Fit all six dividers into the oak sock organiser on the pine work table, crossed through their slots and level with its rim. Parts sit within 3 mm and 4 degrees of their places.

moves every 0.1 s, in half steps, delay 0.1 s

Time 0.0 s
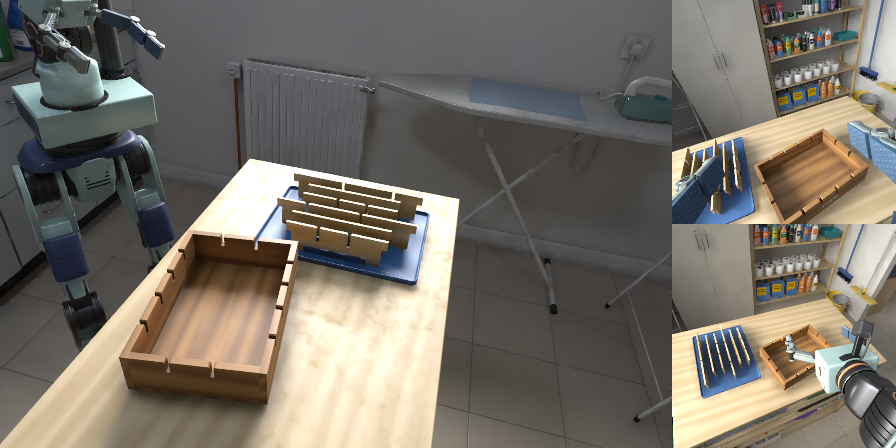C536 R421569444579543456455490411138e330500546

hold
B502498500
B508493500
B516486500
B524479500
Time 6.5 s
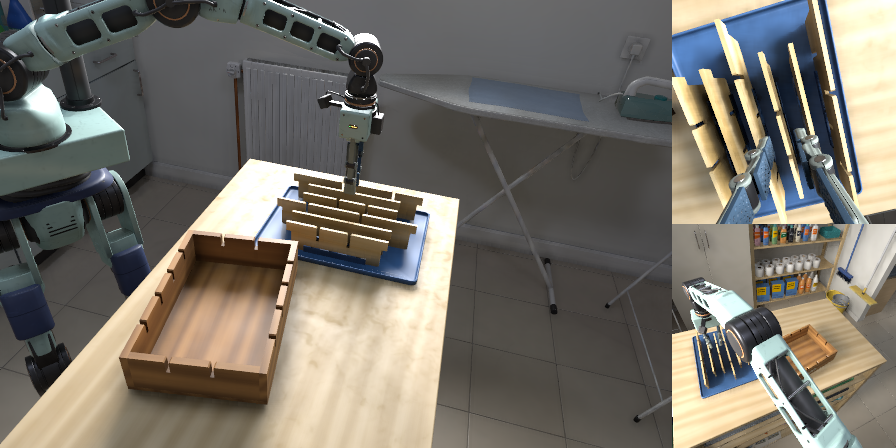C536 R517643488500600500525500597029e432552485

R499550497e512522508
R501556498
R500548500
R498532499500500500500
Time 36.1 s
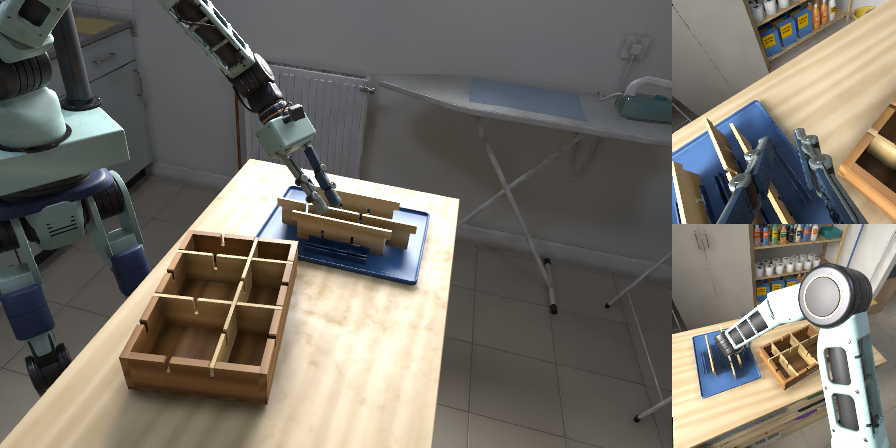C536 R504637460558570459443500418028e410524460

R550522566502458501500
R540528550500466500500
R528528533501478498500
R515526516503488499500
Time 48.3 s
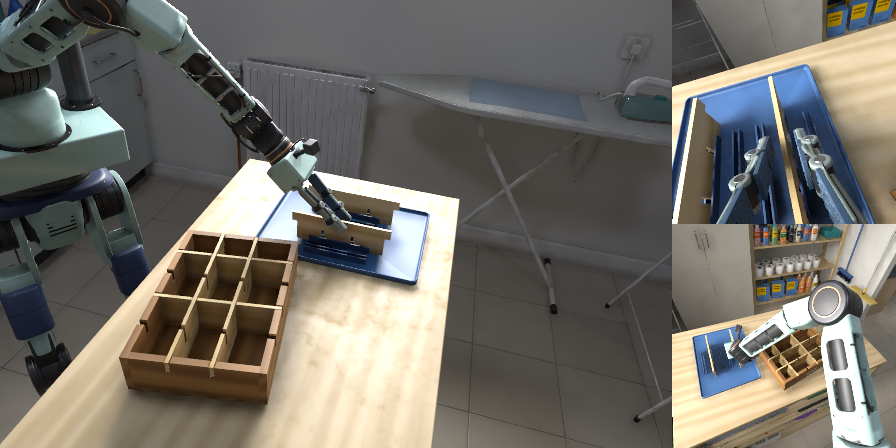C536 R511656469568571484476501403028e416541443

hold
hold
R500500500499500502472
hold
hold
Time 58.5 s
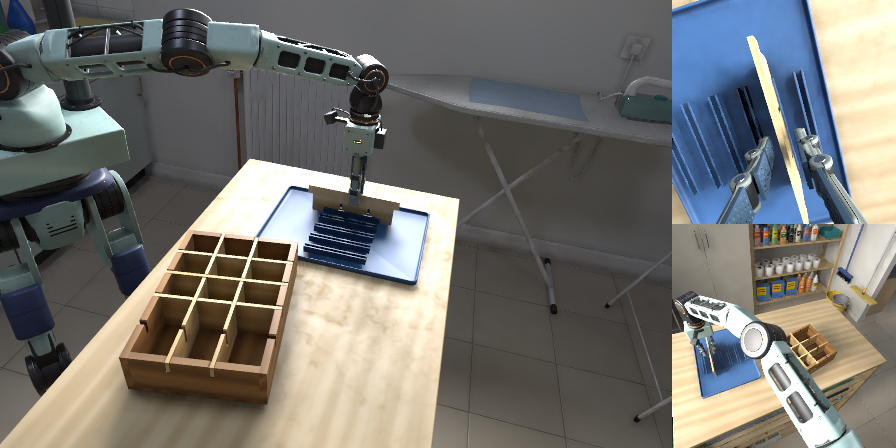C536 R521656497500600499525501597028e437569475

R493502501499500502500
R493504501
R496506503
R497502501
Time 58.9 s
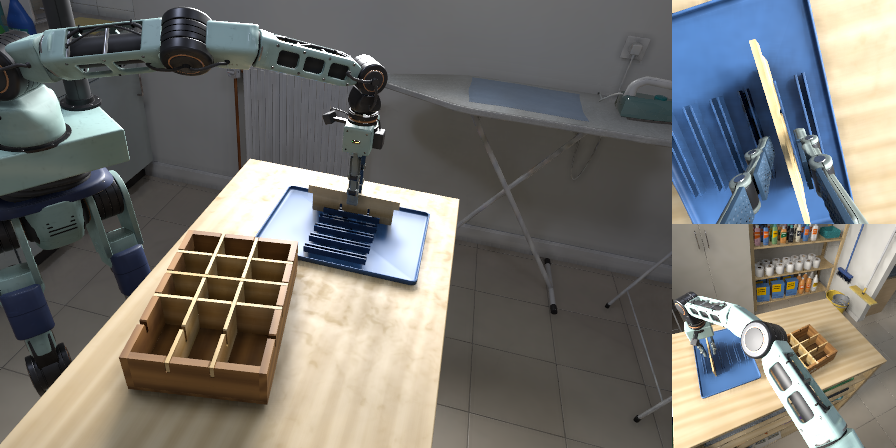C536 R520656497499600499525501597028e437568474

hold
hold
hold
R500500500500500500472
hold
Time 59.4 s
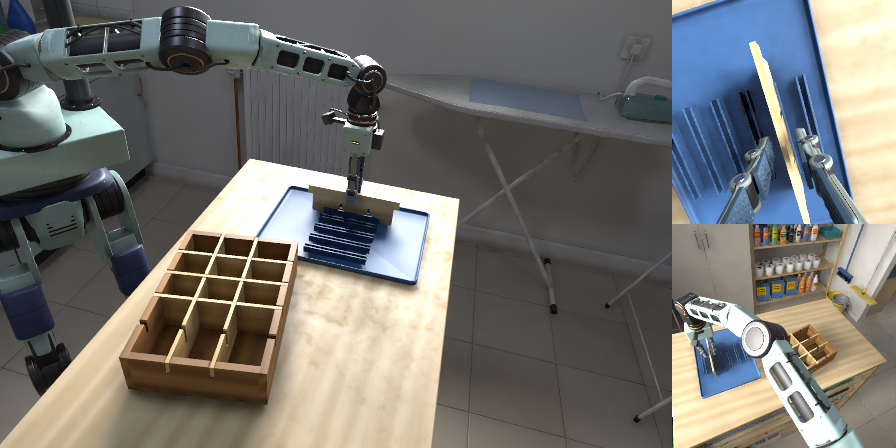C536 R519657497499600499525501597028e437568474

hold
hold
hold
hold
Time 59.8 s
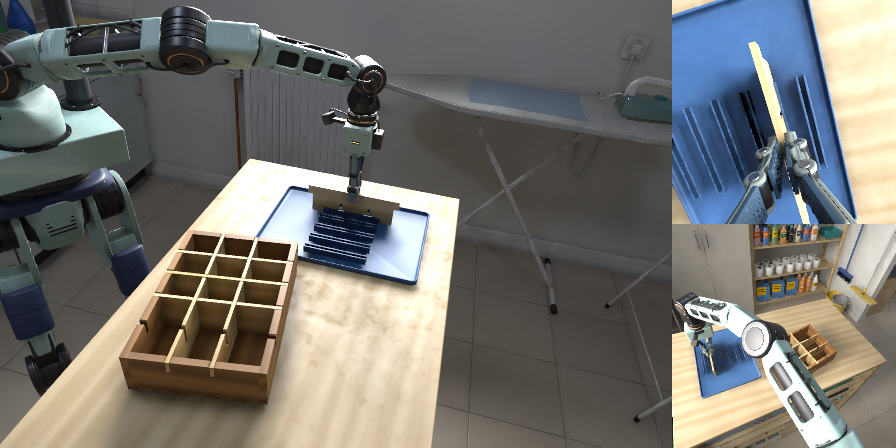C536 R519657497499600499525501597006e437568474

R500498500
R500486500
R500466500
R500440500e495480497
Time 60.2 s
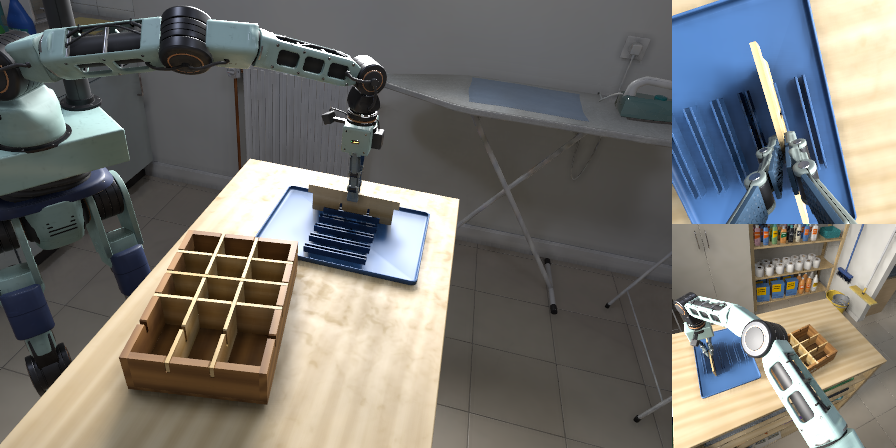C536 R519656497499600499525501597005e437567474

R497420496502502501500
R487410476502516501500
R473418454500534500500
R461440433500552500500
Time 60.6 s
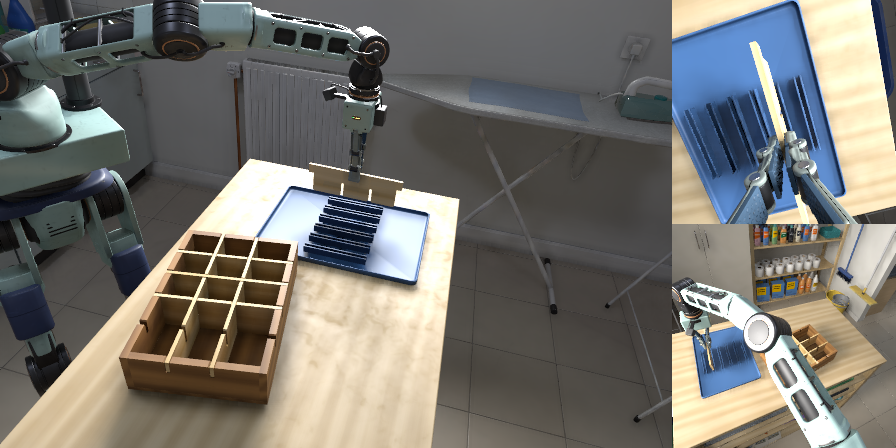C536 R518640495499600499530501595005e435560472

R453464418501562503500
R450478410501568503500
R449484407501570503500e452450442
R450488410500568500500e452456446
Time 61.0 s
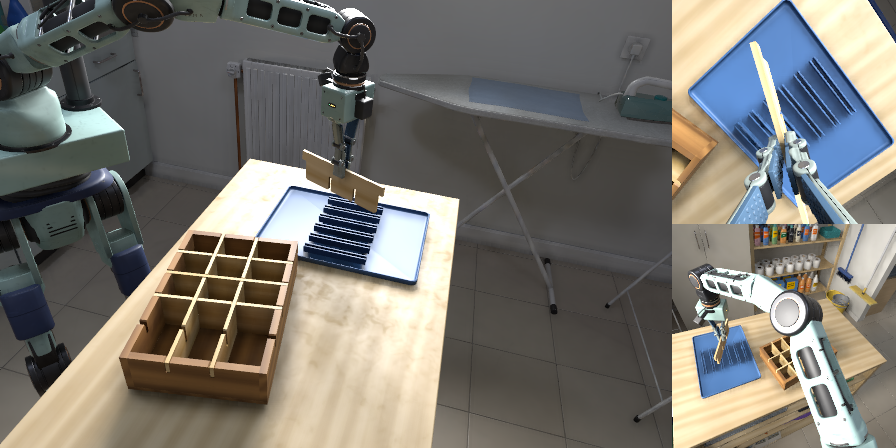C536 R508630476499600500573501569005e423542456

R450494410500568500500
R450494410499570502500
R449494411501568503500
R448498409500568500500
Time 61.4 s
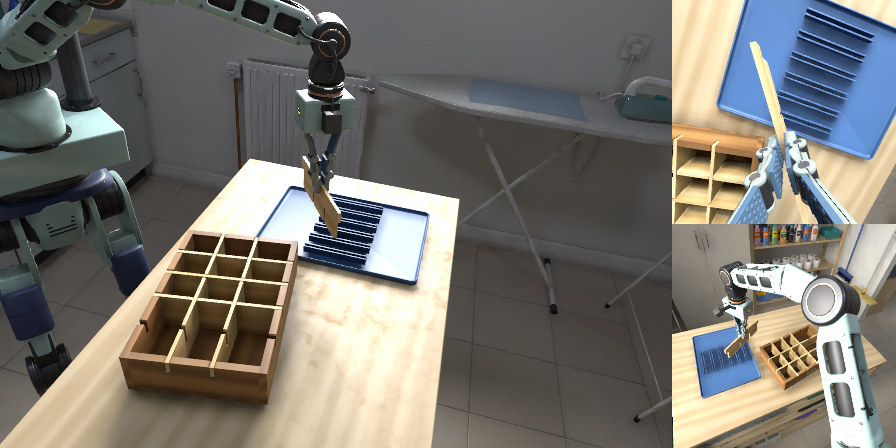C536 R499629459500600500596500530005e415535449

R450498410500568500500
R452498411500568500500e461478475
R452500411499568502500e465482477
R448502409499570502500
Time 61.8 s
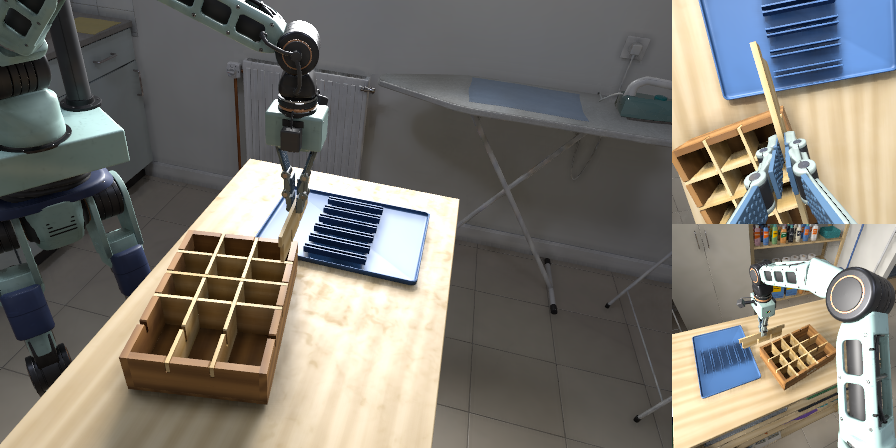C536 R488628439500600501598500478005e405528443

R448500409499568502500
R450502410500568500500
R451504408500570500500
R450504410499568502500
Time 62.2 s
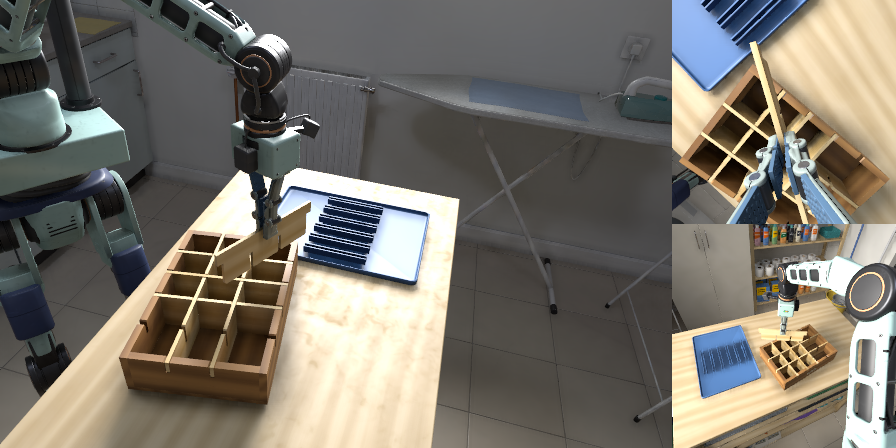C536 R477629419500600501573501432005e398525440

R451506412497566501500e479500479
R449510411498568499500
R452514415500564500500
R460516426500556500500
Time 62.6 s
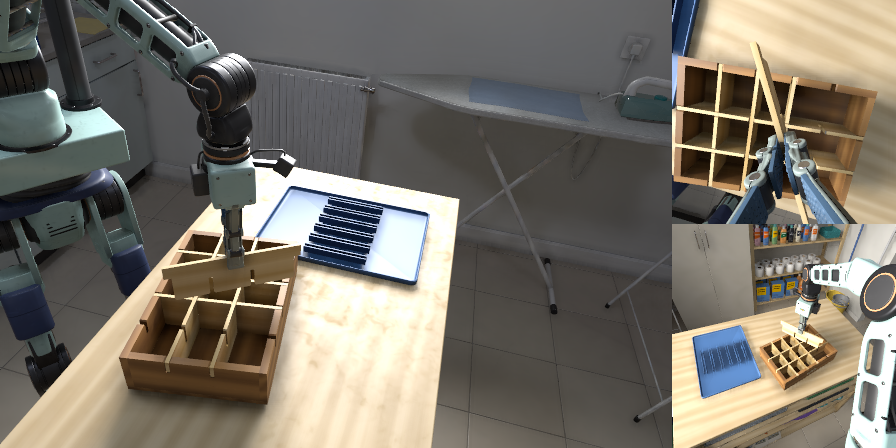C536 R466630399500600500530500405005e394525435

R468520441499546502500
R479520461497530501500
R489518481498514499500
R495510493
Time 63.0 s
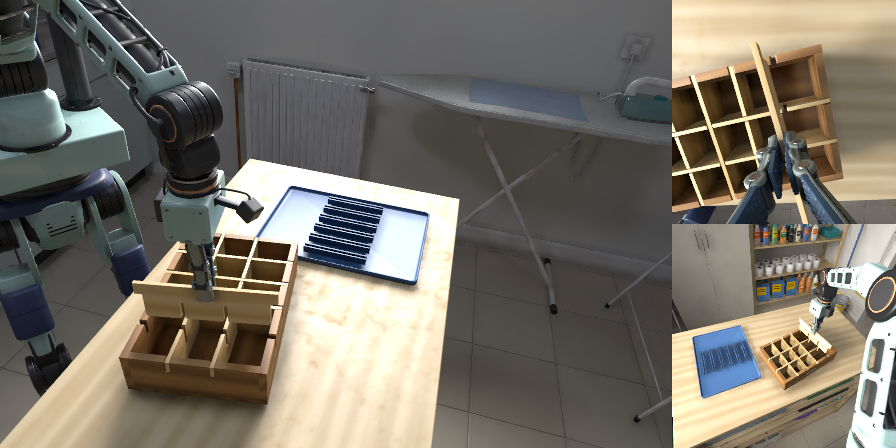C536 R459634386500600501496501400005e393527431

R499504497500502500500
hold
hold
R500498500
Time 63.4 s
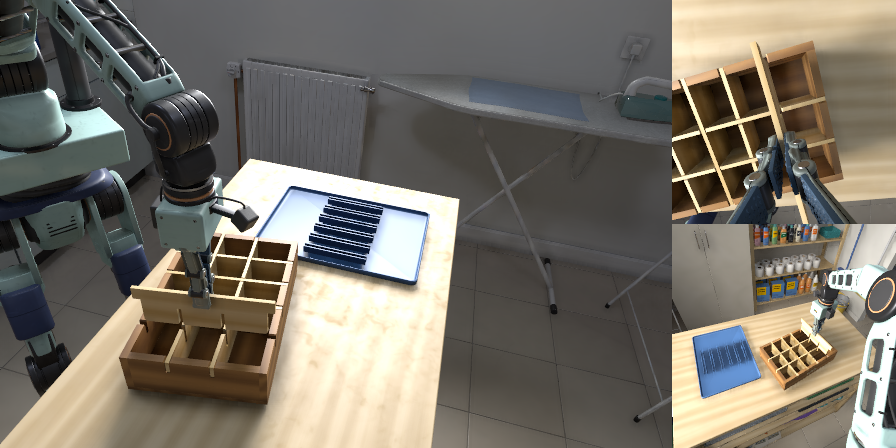C536 R458636385500600501493501400005e393528431

hold
R500498500
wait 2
R499504502499500497500
R497510501500500496500
R496520500501498494500
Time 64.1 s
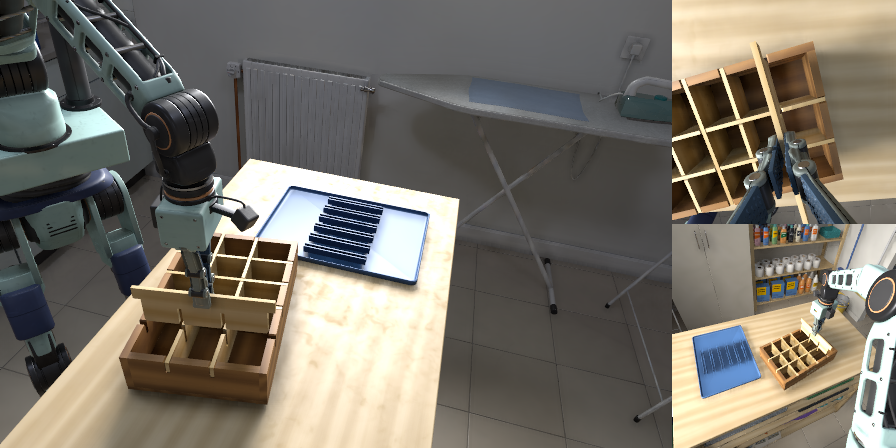C536 R458636385500600500493500400005e393527431

R496530498499498493500
R497532501499500493500
R499526502
R497518501500500500500
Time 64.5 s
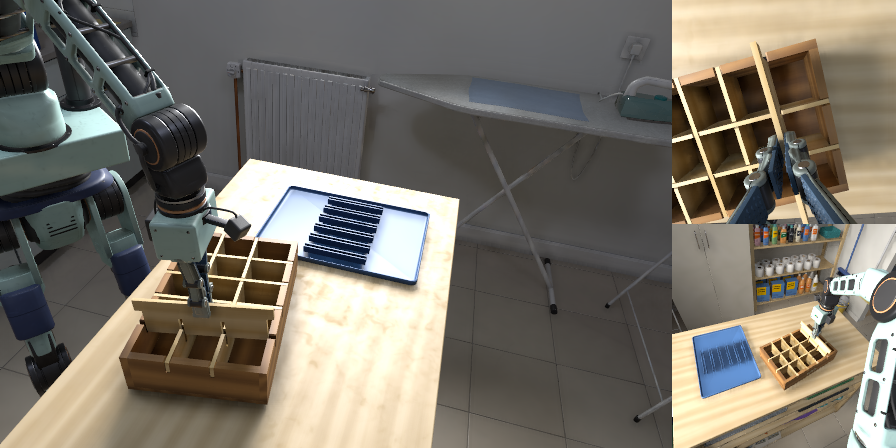C536 R458641385505600500494500400005e392527430

R497512501501500503500
R502512501501500507500
R504518500502500510500
R504532500501500507500
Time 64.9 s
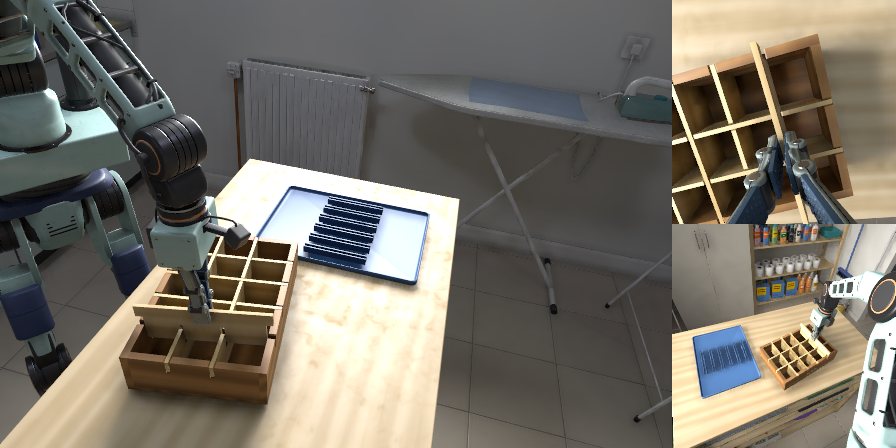C536 R458645386503600500493500400005e393529429

R503540499
R502542501500500500500
R500538500e507520486
R500524500
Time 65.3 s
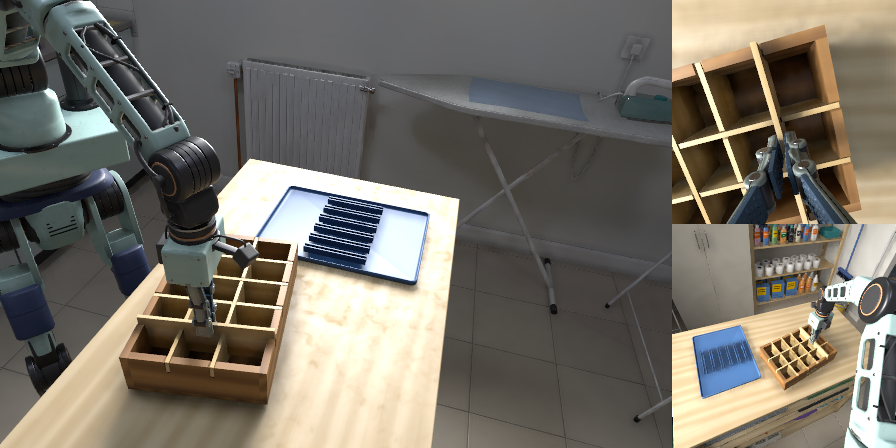C536 R458653385500600501493501400005e398534427

hold
hold
R500502500500500500522
hold
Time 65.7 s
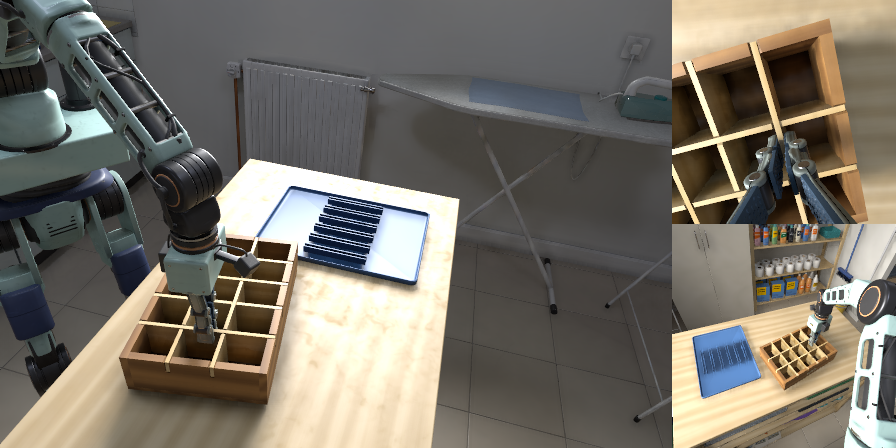C536 R458655385500600501493501400005e398536426

hold
hold
hold
hold
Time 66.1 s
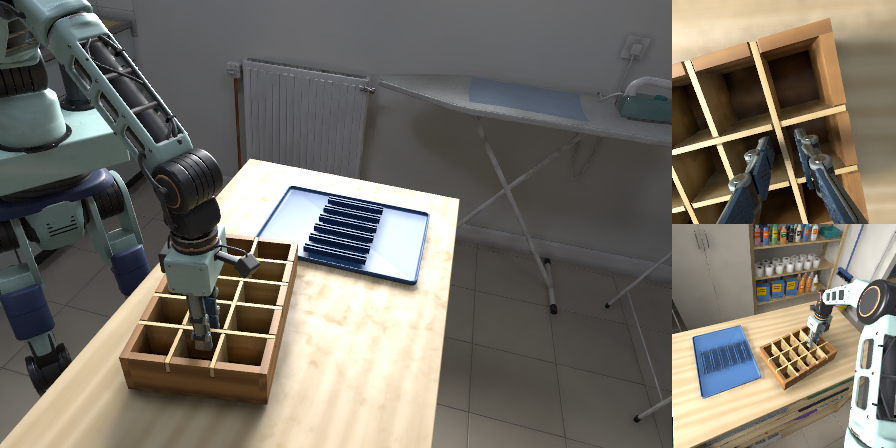C536 R458656385500600501493501400028e398536426

R500492500
R500478500
R499454502
R499430502498500499500
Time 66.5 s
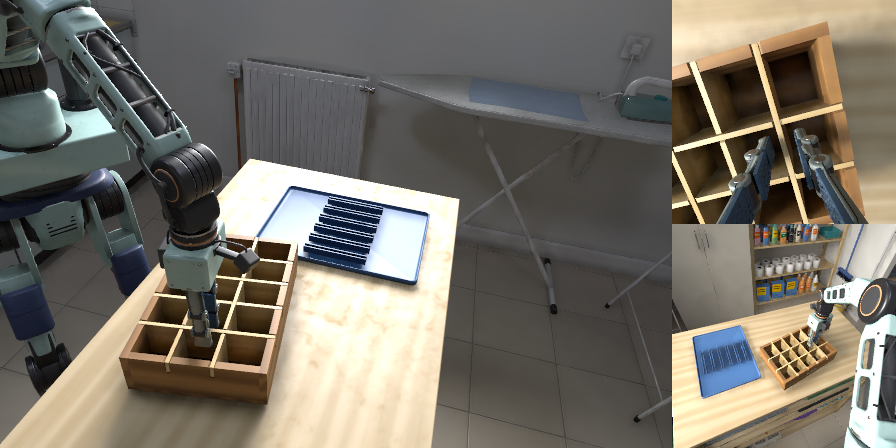C536 R458652385500600501493501400028e397535427

R492414507493500492500
R481410517487500485500
R474418523482500478500
R470432526478500476500
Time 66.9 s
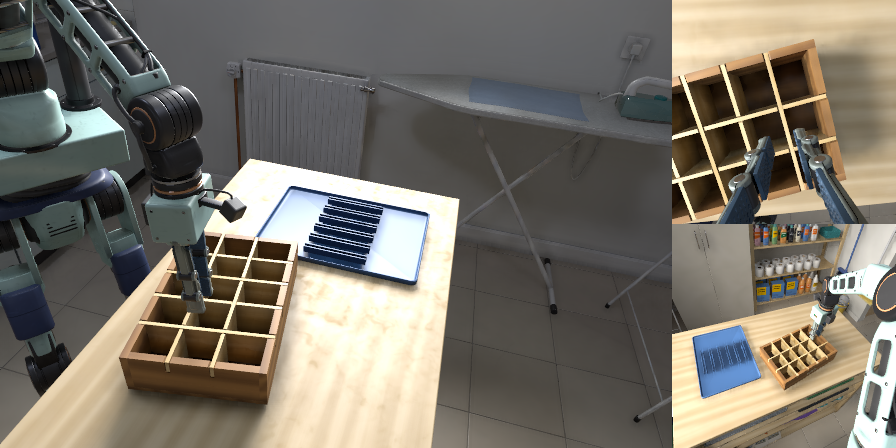C536 R456634388508599493493494400028e390522434

R472446526478500476500
R473454525478500476500
R477464520483500481500
R482476516487500485500
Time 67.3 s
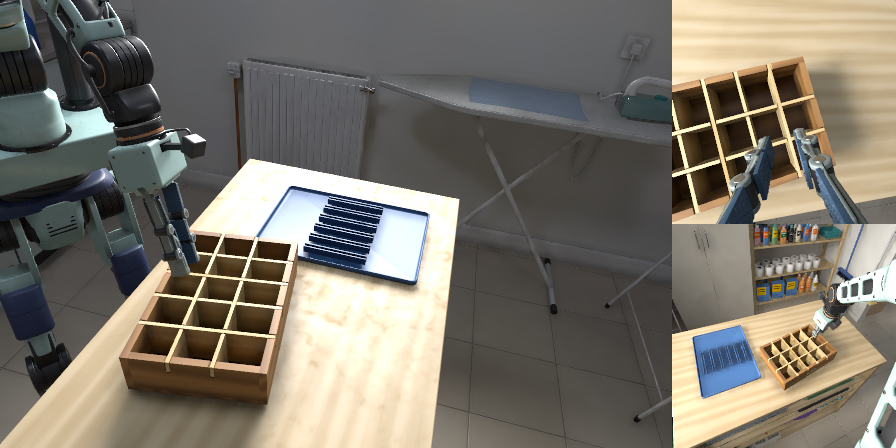C536 R449623393526594477490479403028e375507451

R491488509493500492500
hold
R500500500500500500500
hold
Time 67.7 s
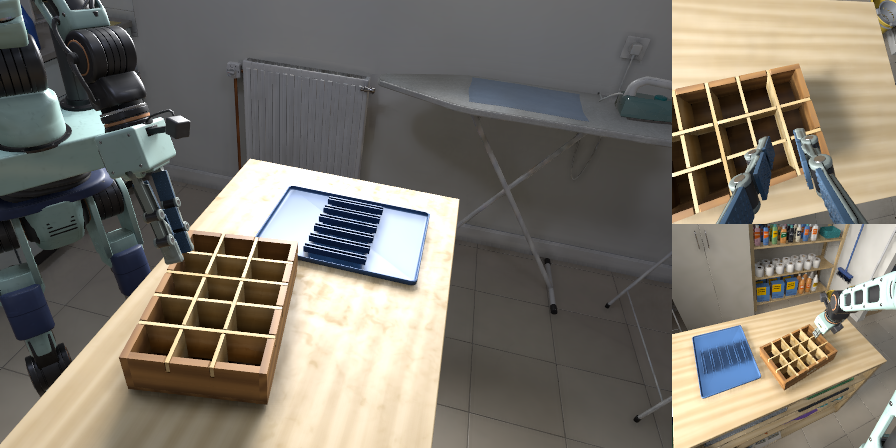C536 R448620395531591472489474404028e370503457

hold
hold
hold
hold
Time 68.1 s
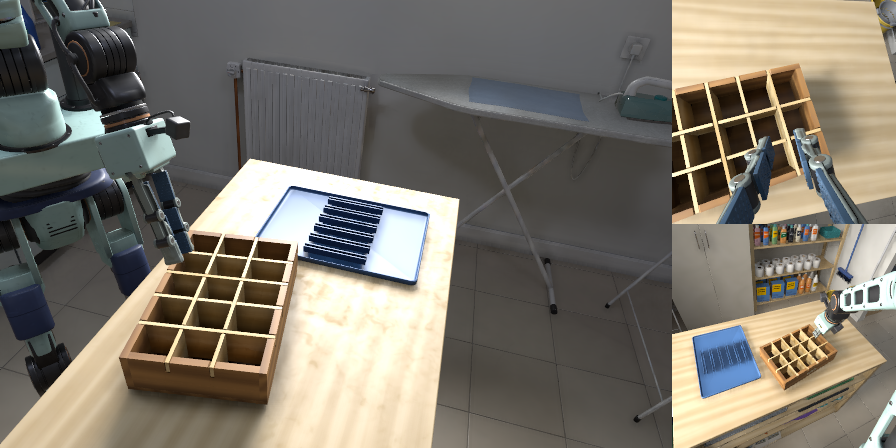C536 R448620395531591472489475404028e370503457

hold
hold
hold
hold
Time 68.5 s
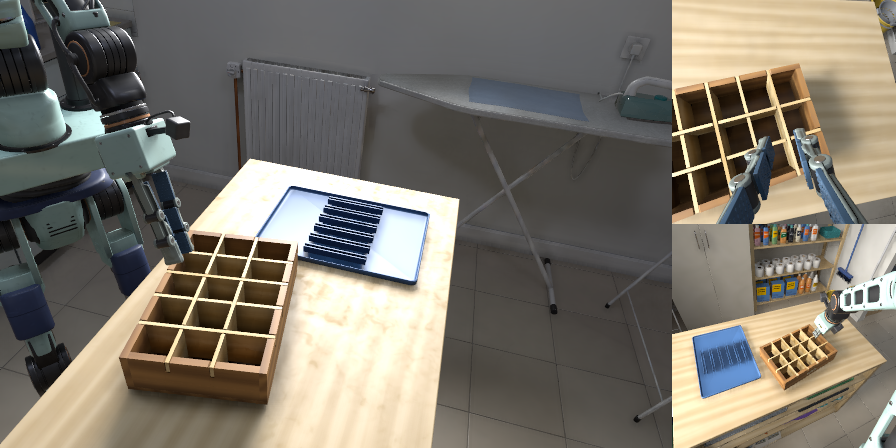C536 R448620395531591472489475404028e370503457

done
